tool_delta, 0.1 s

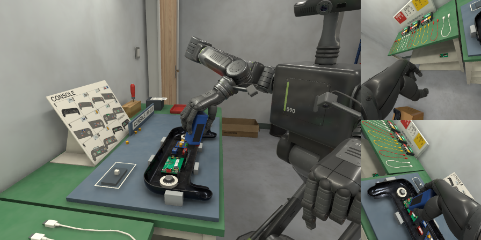R 54 248 633, -22 98 3, -92 -19 -35, 36, tips 15 21 124, 22 71 126, 4 72 125, -13 73 120, -28 68 109. L 237 261 281, 1 100 0, 91 -1 41, 24, tips 15 -20 125, 15 -74 126, 6 -44 74, -10 -40 66, -21 -39 59. Base. Camera 428, 0 32 95, 100 -1 0

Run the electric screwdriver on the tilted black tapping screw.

R485517497513508500485t501540485i498479494m501489497r501492498l500500500 L499500500500500500501t500500500i500500500m500500500r500500499l500500499 B500500500
